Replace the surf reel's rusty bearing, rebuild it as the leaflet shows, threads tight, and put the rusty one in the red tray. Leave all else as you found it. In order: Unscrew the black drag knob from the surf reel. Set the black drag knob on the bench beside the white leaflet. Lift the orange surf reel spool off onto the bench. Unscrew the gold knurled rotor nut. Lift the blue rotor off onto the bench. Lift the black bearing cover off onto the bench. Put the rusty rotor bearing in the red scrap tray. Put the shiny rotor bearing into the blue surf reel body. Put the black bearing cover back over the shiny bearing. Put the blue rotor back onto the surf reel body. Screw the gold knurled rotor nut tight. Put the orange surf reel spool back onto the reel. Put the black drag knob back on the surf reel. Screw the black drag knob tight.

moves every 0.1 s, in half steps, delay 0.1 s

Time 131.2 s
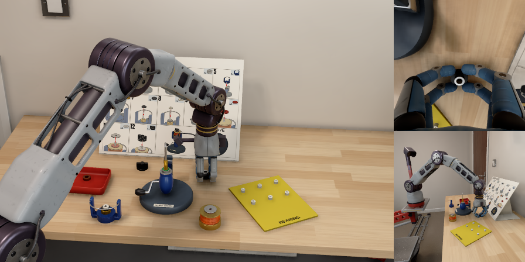C530 R511735599500600500495500600009t518486630i518512632m482512630r482488632e464623535

R500470500
R500440500500498500500
R500418500500492500500
R492402494500474500500
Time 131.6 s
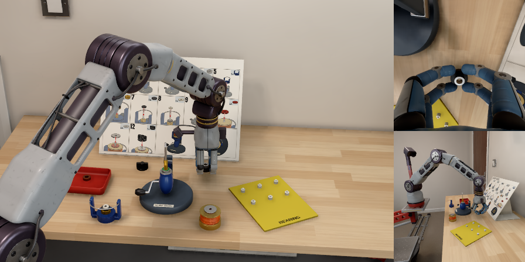C530 R511724599500600500492500600009t518486630i518512633m482512630r482488632e462618532

R484394485500452500500
R473394473500438500500
R466402466500432500500
R454412455500428500500
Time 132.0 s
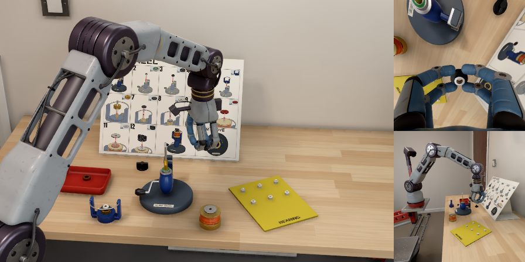C530 R507704595501600500458500591009t518486630i518512633m482512630r482488632e456608526

R445424445499426501500
R437440436499434501500
R433460431499446501500
R437478436500462500500
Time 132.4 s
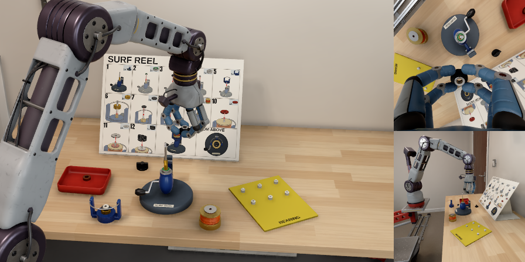C530 R493689581500600500417500556009t518486630i518512633m482512630r482488632e443591509

R449494446500474500500
R465506464499484501500
R480512481499492501500
hold
